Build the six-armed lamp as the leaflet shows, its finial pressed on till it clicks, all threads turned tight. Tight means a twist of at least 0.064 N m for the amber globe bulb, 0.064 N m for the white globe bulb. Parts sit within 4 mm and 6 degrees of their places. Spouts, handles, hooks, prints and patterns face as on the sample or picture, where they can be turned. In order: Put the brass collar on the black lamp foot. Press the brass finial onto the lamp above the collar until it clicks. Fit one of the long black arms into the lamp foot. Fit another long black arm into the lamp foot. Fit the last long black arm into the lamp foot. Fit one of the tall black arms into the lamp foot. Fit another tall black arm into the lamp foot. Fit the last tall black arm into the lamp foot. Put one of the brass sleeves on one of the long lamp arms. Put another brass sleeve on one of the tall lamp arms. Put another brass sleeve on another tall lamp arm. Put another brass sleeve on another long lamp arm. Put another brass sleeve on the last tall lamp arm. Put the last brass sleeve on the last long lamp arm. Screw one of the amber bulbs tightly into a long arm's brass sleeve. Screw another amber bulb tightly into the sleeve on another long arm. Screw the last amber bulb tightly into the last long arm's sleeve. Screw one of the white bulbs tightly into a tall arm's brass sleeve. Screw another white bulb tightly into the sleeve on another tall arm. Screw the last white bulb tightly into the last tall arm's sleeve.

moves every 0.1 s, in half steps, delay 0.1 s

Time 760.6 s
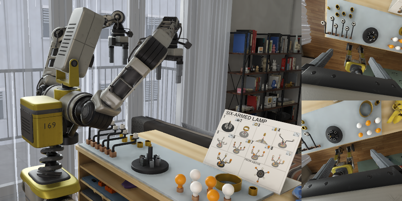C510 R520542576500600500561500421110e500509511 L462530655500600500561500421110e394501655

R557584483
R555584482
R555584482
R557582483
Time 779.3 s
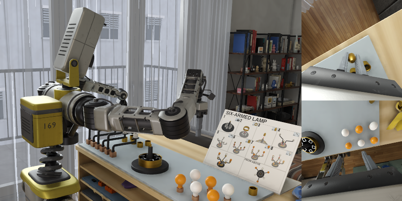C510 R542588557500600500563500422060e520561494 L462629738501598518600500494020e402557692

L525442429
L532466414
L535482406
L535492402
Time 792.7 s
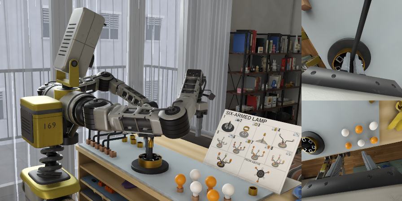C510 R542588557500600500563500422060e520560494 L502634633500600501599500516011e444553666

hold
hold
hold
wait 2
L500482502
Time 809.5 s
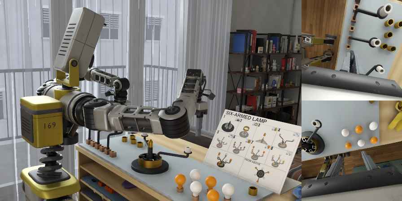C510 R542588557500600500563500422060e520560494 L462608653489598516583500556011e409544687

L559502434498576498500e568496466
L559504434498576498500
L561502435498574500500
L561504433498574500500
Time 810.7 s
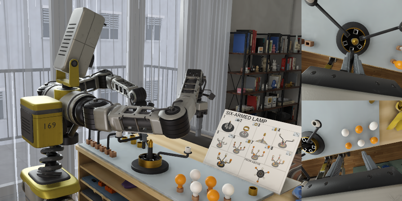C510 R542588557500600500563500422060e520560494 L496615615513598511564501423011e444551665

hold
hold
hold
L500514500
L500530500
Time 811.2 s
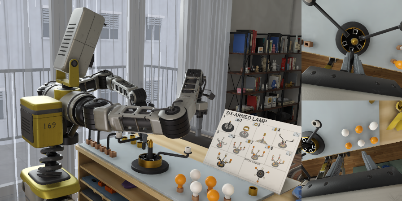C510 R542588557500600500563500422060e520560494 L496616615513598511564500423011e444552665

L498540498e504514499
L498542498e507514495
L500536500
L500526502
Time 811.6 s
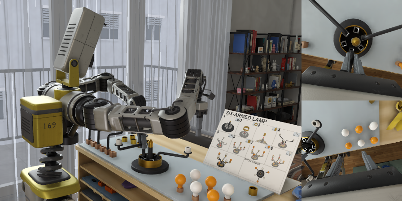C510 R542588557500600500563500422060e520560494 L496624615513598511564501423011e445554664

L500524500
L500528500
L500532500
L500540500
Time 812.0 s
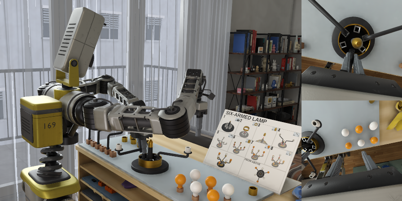C510 R542588557500600500563500422060e520560494 L496630615514598512564500423011e446558664

L500540500
L500532500
L500520500
hold
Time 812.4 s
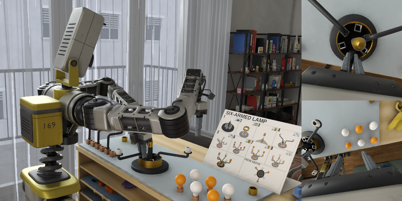C510 R542588557501600500563500422060e520560494 L496634615514598512564500423011e447560664

hold
L500510500
L498502500
L498500500
L498500500500500502511
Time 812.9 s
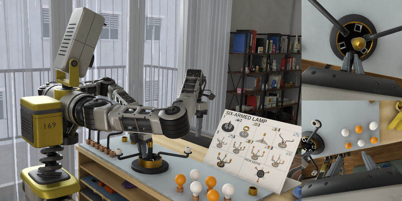C510 R542588557500600500563500422060e520560494 L496634615514598512564500423011e447560664

hold
L500498500
hold
hold
hold
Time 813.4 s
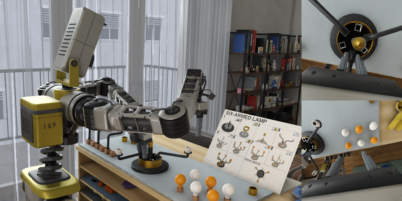C510 R542588557500600500563500422060e520560494 L496634615513599511564501423022e447560664

L500486500
L500468500
L497448504
L493438509
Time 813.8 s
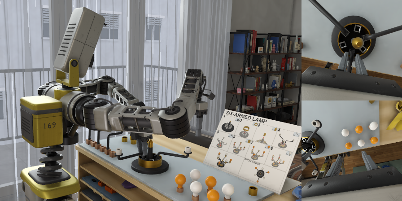C510 R542588557500600500563500422060e520560494 L495627615513599511564501423022e446556665

L476452525498500502500
L459474544497500504500
L444490560495500505500
L437496569493500507506
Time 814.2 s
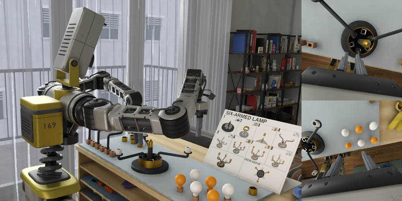C510 R542588557500600500563500422060e520560494 L489620622511599510564500423022e440553670

L434498573495500509500
L432496572495502509500
L432496570495502507500e410496547
L432498572495500507500
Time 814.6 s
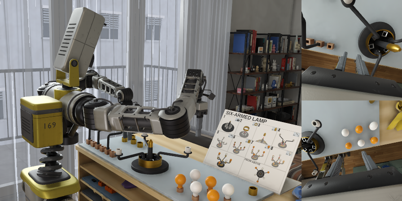C510 R542588557500600500563500422060e520560494 L474619638506600505563500422028e422553684

L432498572495500507500
L432496570495500507500
L435496569495500507500
L441496566495500507500
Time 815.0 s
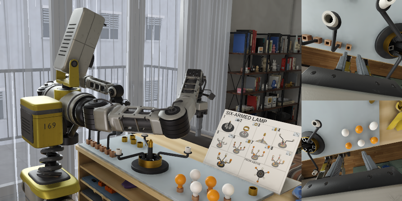C510 R542588557500600500563500422060e520560494 L459618654501600500563500422028e401554691

L454498550497500508500
L471500530497500504500
L488500514500500502500
hold
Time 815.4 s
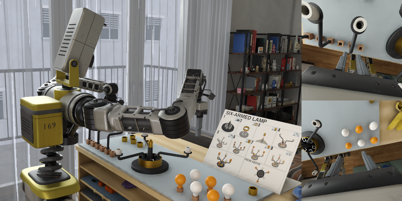C510 R542588557500600500563500422060e520560494 L450618663497600497563500422028e385557693

hold
L502516500
L502534502e506506501
L502550502e508510501
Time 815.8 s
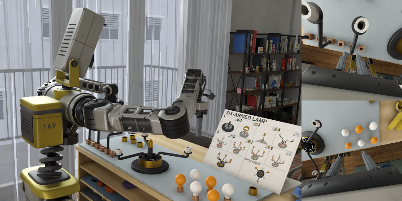C510 R542588557500600500563500422060e520560494 L450621664497600498563500422028e386558693

L502558500
L500548500
L500530500
hold
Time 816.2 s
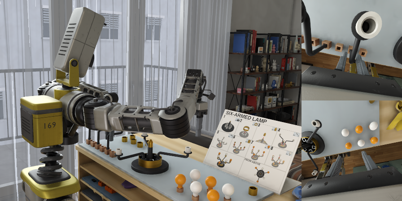C510 R542588557500600500563500422060e520560494 L451632664497600498563500422028e388561693

L500504500
L500500500
L498500500500500500472
hold
hold
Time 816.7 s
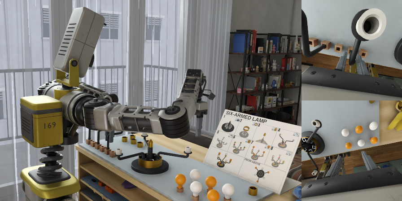C510 R542588557500600500563500422060e520560494 L450632664497600498563500422019e388561693

hold
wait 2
L502486500
L502472500
L500460500
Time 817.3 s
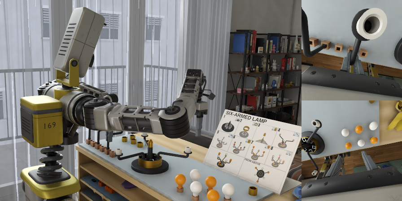C510 R542588557500600500563500422060e520560494 L451630664497600498563500422011e387560693

L502454498
L516452490
L533454481
L558464468
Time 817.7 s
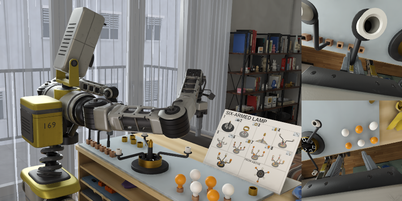C510 R542588557500600500563500422060e520560494 L453620662497600498563500422011e391556693

L577476457e587476487
L586480453502500498500
L586480453
L584480452
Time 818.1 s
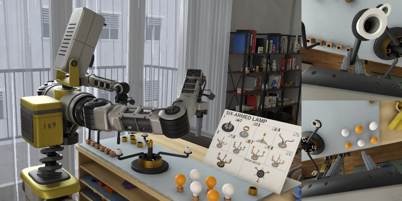C510 R542588557500600500563500422060e520560494 L467615654497600499563501422011e406553690

L584480452500500498500
L586480453501500496500
L586480453
L586480453
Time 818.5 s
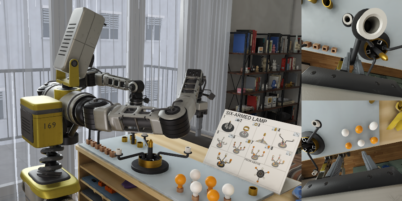C510 R542588557500600500563500422060e520560494 L486611644498600499563501422011e426551681

L584482452502498498500e571490436
L582488454503498496500e565492433
L577496459
L553510472
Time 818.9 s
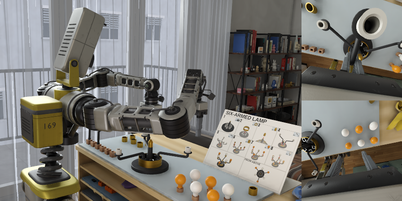C510 R542588557500600500563500422060e520560494 L507607632499600500564501423011e445550663

L528518486
L510512498
L502504500
hold
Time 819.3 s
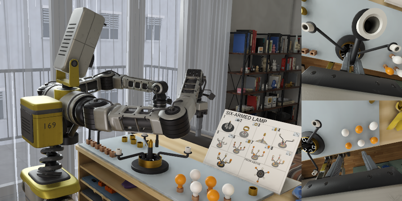C510 R542588557500600500563500422060e520560494 L513609629499600500564501423011e448552660

hold
L500514500
L500530500
L500538500
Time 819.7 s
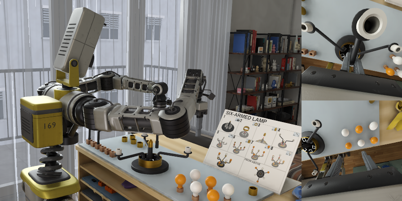C510 R542588557500600500563500422060e520560494 L513613629500600500564500423011e448553660

L500538500
L500532500
L500524500
L500524500
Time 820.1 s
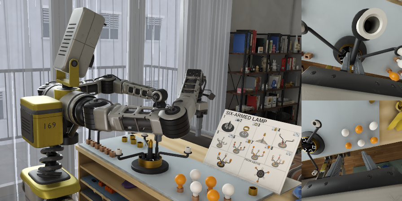C510 R542588557500600500563500422060e520560494 L513619629499600500563501423011e449556660

L500528500
L500534500
L500542500
L500540500
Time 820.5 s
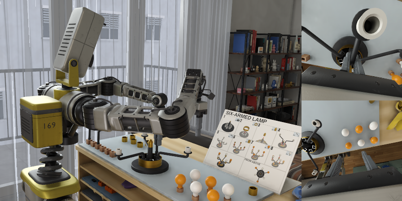C510 R542588557500600500563500422060e520560494 L513625629500600500563500423011e449560660

L500534500
L500524500
hold
hold
L500512500
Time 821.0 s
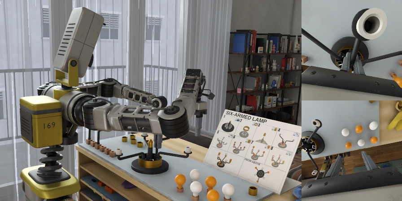C510 R541588557501600500563500422060e520560494 L513627629500600500563500423011e449561660

L500504500
L500500500
L500502500498500500511
hold
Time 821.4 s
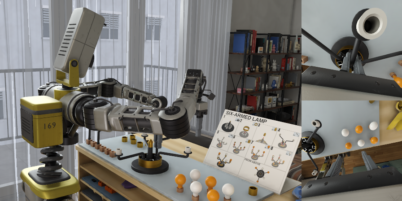C510 R542588557500600500563500422060e520560494 L513627629500600500563500423022e449561660

L500500500
hold
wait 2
L500482500
L500462500
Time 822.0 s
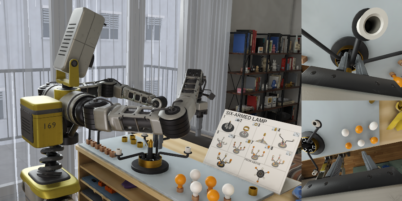C510 R542588557500600500563500422060e520560494 L513626629500600499563500423022e449560660

L498438502
L493424505
L475442518
L454472533
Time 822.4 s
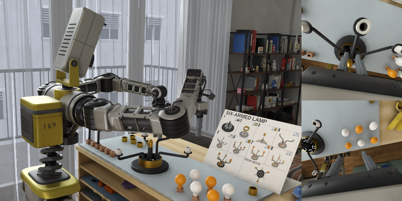C510 R542588557500600500563500422060e520560494 L510612630500600500563500423022e446553663

L434494548e444484560
L418504558
L412508559500502502500
L412510561500502502506
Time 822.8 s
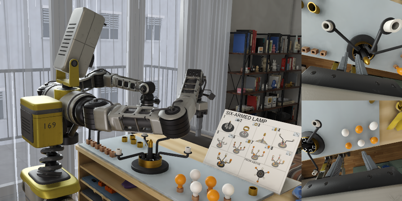C510 R542588557500600500563500422060e520560494 L496612641500600499563499423022e435551674

L412510561500500502500
L412510561
L411510563500500502500
L411510563e402504531
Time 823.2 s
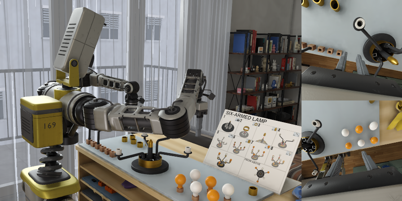C510 R542588557500600500563500422060e520560494 L477614654500600499563500422028e416552687

L412510561499500504500e401502523
L412508559
L412508561
L412510561500502502500
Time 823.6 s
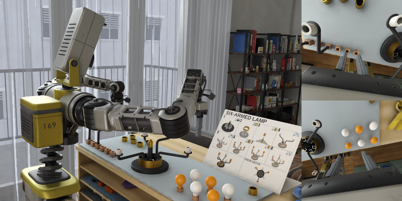C510 R542588557500600500563500422060e520560494 L457616668498600499563500422028e393554692

L414510560
L420508556500500502500
L439506543
L459504528
